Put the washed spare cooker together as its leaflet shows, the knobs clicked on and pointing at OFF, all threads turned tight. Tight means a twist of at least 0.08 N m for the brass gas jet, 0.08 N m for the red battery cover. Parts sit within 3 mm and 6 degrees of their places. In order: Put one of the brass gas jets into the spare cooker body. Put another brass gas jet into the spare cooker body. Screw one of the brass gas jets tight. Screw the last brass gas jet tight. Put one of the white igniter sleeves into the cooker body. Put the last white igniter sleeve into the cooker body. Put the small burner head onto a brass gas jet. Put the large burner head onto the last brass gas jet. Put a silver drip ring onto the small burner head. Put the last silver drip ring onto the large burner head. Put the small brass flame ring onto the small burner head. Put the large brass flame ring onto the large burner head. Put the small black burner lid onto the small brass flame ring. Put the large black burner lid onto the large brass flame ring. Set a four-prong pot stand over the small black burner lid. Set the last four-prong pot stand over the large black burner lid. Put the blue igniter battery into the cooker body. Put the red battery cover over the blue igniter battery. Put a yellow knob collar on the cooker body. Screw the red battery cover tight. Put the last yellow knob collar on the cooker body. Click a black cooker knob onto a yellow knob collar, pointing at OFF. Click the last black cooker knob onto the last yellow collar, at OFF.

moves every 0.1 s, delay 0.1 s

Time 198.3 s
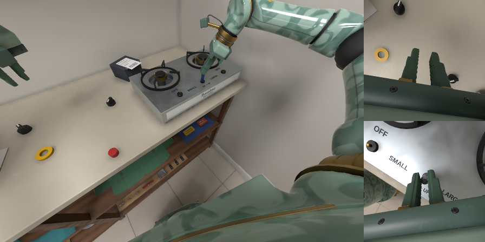C553 R521570369460591506514500599013e595525317 L380551326463591516540500592020e387497247

hold
R501503500
R502503500
hold
R502504500
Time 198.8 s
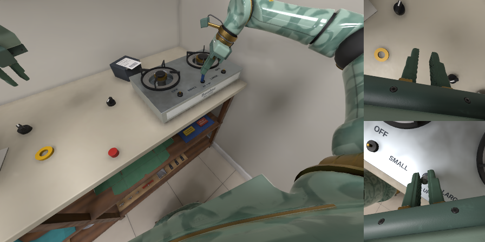C553 R521570369459591506514500599013e596525317 L380551326463591516540500592020e387497247

R503504499
R502503498
R500503497
R500503500
hold
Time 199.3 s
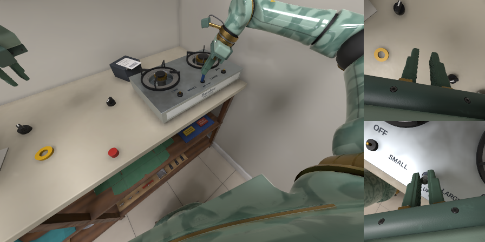C553 R521570369459591506514499599013e596526316 L380551326463591516540500592020e387497246

hold
R501504500
hold
R500503500
R498503499
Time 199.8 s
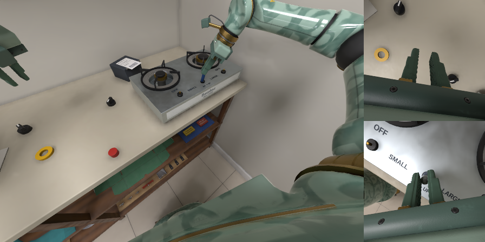C553 R522571369459591506514500599013e596526316 L380551326463591516540500592020e387497247

R497503498
R496504498
R496503499
R496503499
hold
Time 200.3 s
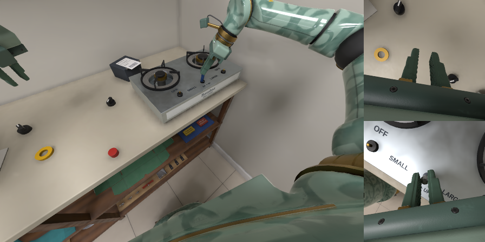C553 R521570369460591506514499599013e595525317 L380551326463591516540500592020e387497247

R499503500
R500503501
R501503502
hold
R502504503
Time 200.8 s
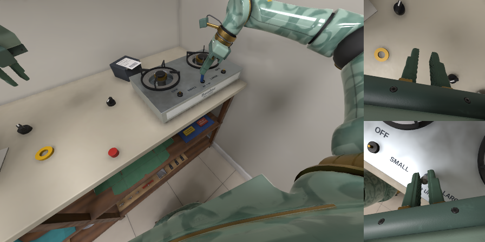C553 R520570369460591505514501599013e595525317 L380551326463591516540500592020e387497247

R503503503
R503503504
R503504502
R503504501
R503503501
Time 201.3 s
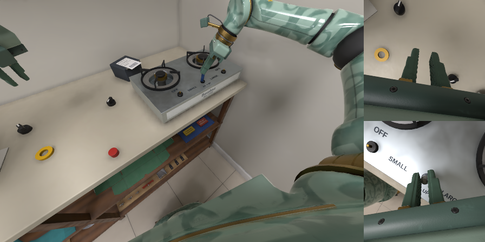C553 R521570370459591505514501599013e595526317 L380551326463591516540500592020e387497247

R504503501
R503504500
hold
R502503500
hold
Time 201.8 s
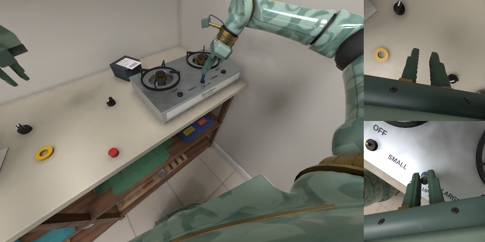C553 R522571370459591505514500599013e596526317 L380551326463591516540500592020e387497247

R501503500
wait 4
R500504501
hold
R500503500
hold
R499504499
R499503498
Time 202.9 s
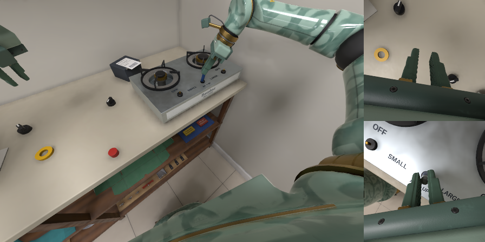C553 R522571369460591506514500599013e596526316 L380551326463591516540500592020e387497247

R499503498
R499503498
R498503497
R497503497
hold
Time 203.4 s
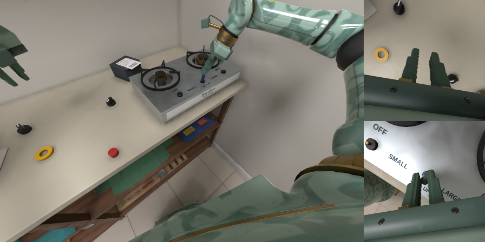C553 R522571369460591506514499599013e596526316 L380551326463591516540500592020e387497247

R496503497
R496503496
hold
R498504499
hold
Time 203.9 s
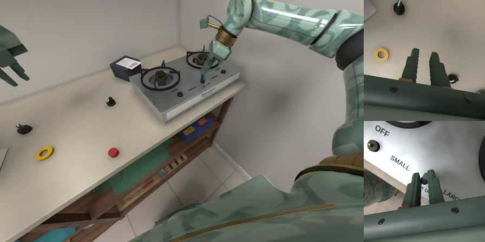C553 R520571368460591506514499599013e596526316 L380551326463591516540500592020e387497247

R499503500
R499503501
hold
R500503502
R500503502
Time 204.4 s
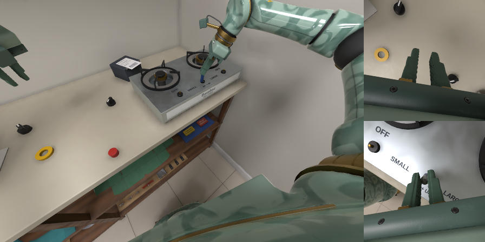C553 R520571369460591505514500599013e595526317 L380551326463591516540500592020e387497247

R500503503
R500503503
R500503503
R501503503
R502504503
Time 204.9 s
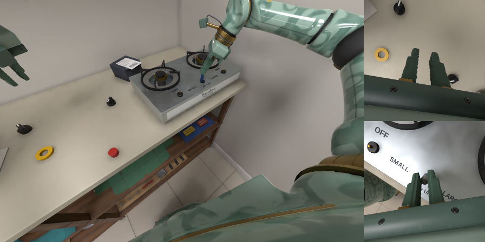C553 R520571369460591505514501599013e595526317 L380551326463591516540500592020e387497247

R502504502
hold
R503503501
hold
R504504501
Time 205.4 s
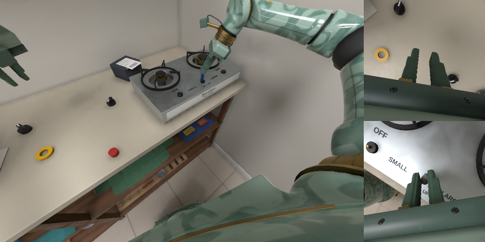C553 R521571370459591505514501599013e595526317 L380551326463591516540500592020e387497247

hold
R503504500
R502503499
R503504498
hold
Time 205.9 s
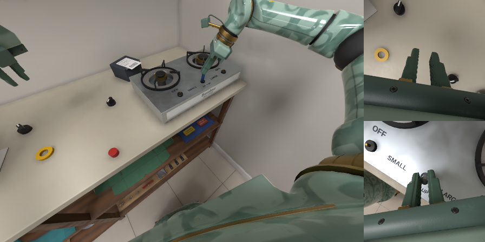C553 R521571370459591506514500599013e596526317 L380551326463591516540500592020e387497247

R502503498
R501503497
R501503497
R500503499
R500504500
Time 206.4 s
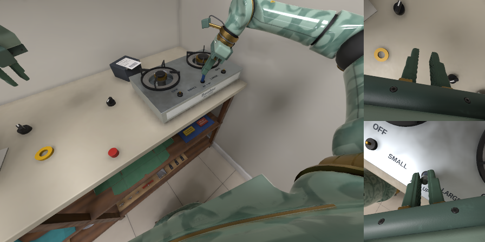C553 R522571369459591506514500599013e597526316 L380551326463591516540500592020e387497247

hold
R500501500
R500501500
R500503500
R500504500
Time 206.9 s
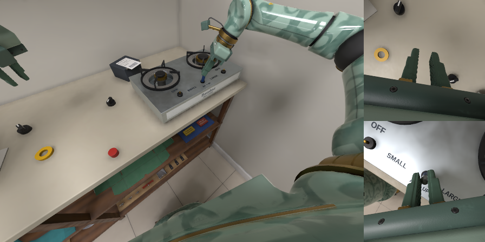C553 R522572369460591505514501599013e596526316 L380551326463591516540500592020e387497246

R500503500500499500500
R500502500
R500502499500500500500
R500503499
R500503499499500500500
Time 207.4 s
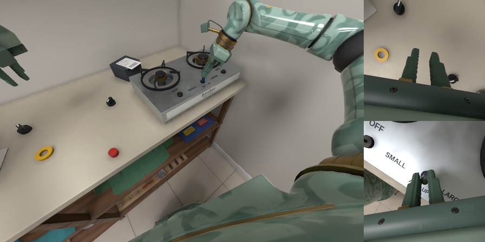C553 R522574369460592505513501599013e596527316 L380551326463591516540500592020e387497246

R500503499
R500503499
R501503500
R501503500
R501504499
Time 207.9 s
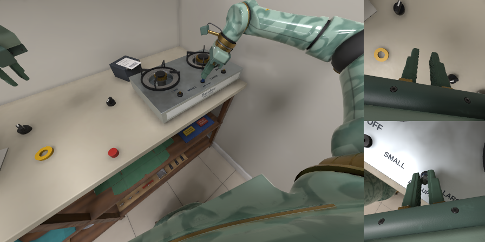C553 R522576369460592504513502599013e596528316 L380551326463591516540500592020e387497246

R501504499
R500503499
R500503500
R500503500500500500500
hold
